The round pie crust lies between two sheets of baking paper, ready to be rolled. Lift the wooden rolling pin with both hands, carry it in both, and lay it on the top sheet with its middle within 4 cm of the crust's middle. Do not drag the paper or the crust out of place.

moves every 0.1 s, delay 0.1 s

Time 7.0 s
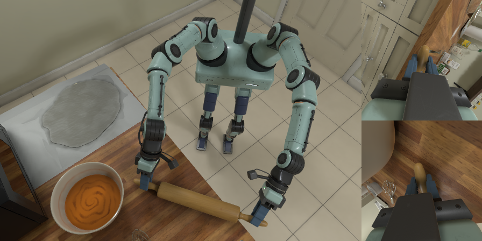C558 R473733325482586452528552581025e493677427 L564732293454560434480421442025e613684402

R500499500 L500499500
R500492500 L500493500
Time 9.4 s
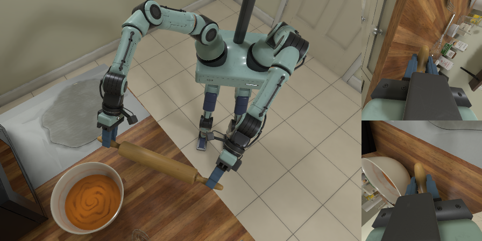C558 R436717362478585452535553578025e474657460 L524716323449559438475420445025e594658418

R452499549501504500500 L448499537
R452499549501504501500 L448499538499504500500
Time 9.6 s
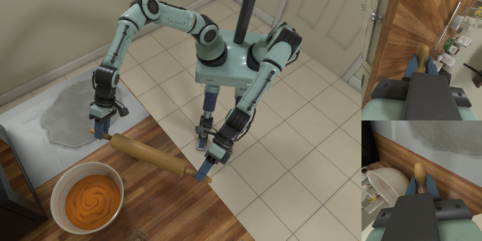C558 R428717370477585453536552577025e472655465 L515716329447559439474420445025e588656421

R452499550500504501500 L448499538499504500500
R453500549500504500500 L448499537499504500500
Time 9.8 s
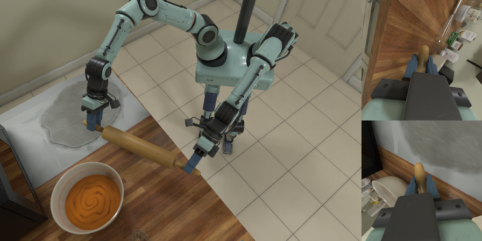C558 R420717379476585453538553576025e471655470 L506716336446559440473420446025e582656425

R453500549500504500500 L448500537499504500500
R452500549500504500500e488507524 L448500537499504500500
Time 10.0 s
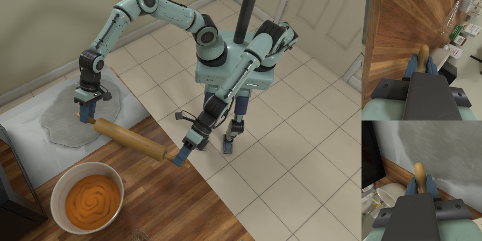C558 R412717387475585453539553575025e470655475 L497717342445559441472420447025e576656429

R452501549500504501500e487510523 L447500537499504500500
R452501549500505501500 L447501538499504501500
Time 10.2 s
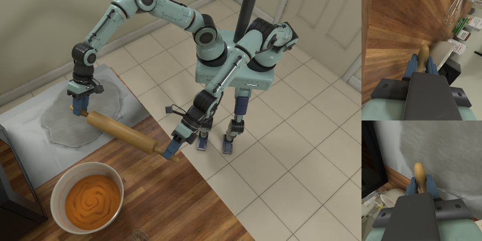C558 R404717396474585454541553574025e467656479 L487717349443559442470420448025e570658433

R452502549501505501500 L447501538499504501500e469514521
R453503549501504500500 L448502538499504501500e470516520
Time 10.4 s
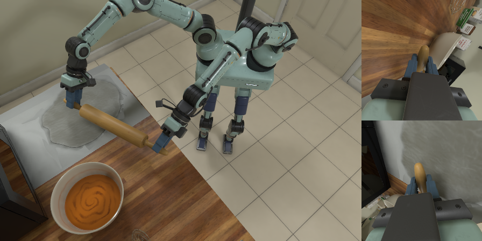C558 R396718404473585454542553573025e465658482 L478717355442559443470420448025e564660438

R453504548500504500500 L447503537499504500500e470520519
R453507549500504500500 L447505537499504500500
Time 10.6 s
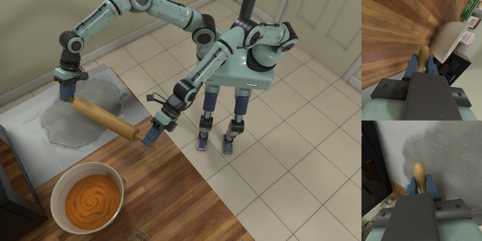C558 R390718410472585455544553573025e464660484 L472718360441559444469420449025e562662439

R453509549500505500500 L447508537499504501500
R454513547 L449512536499504501500
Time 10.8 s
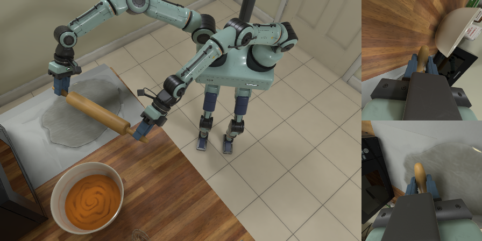C558 R379720421471585455546553571025e460666487 L460719368440559446467420450025e554668444

R460520542501504501500 L455520532499504501500
R467527535 L463526527
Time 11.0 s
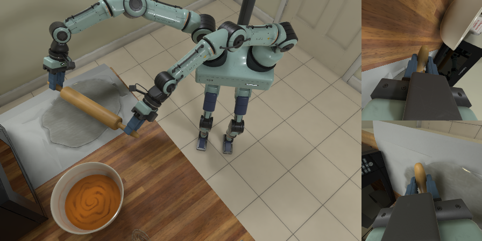C558 R372723429470584456547554570025e457672488 L452722375438558447466420451025e549675447

R479528523501503501500 L476528517
R489524511 L488524508
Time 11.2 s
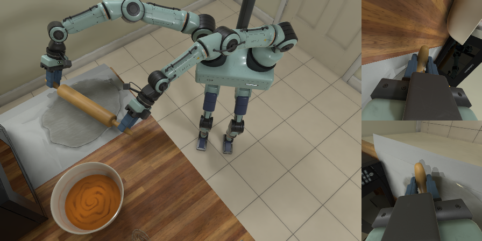C558 R367728434469585456548553570025e455677488 L446727379438558448466420451025e546682448

R497514503 L497515501500501501500
hold
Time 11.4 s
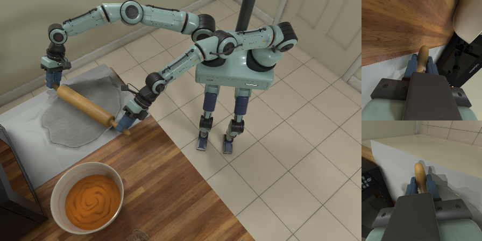C558 R366732434468584457548554570025e454679488 L445731379438558448466420451025e545684448

hold
hold
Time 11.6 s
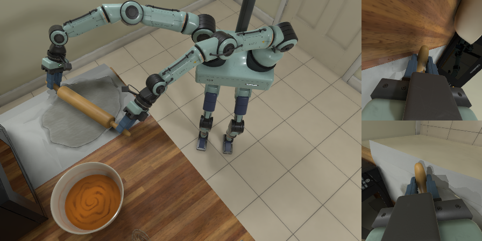C558 R367732434468584457548554570025e454679488 L445731379437558448466420452025e546684448

hold
R500501500500500499511 L500501499500499500511
